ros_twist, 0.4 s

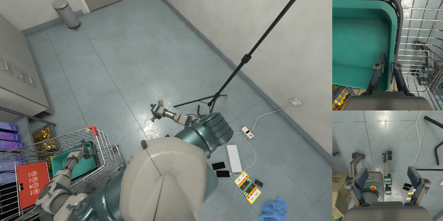R 381 -173 560, 0 -1 -100, 0 -100 1, 96. L 413 443 594, 2 13 -99, -16 -98 -13, 13. Base. Head -34 69. Camera 42 -29 1688, 30 -21 -93, -56 -83 0

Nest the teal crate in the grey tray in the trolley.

right_twist: {linear: {x: 0.000, y: 0.000, z: 0.000}, angular: {x: 0.00, y: 0.00, z: 0.00}}
right_gripper: {position: 0.096}
left_twist: {linear: {x: -0.001, y: -0.001, z: 0.024}, angular: {x: -0.01, y: 0.00, z: 0.00}}
left_gripper: {position: 0.024}
cmd_vel: {linear: {x: 0.000, y: 0.000}, angular: {z: 0.000}}
head: {pan: 0.00, tilt: 0.00}
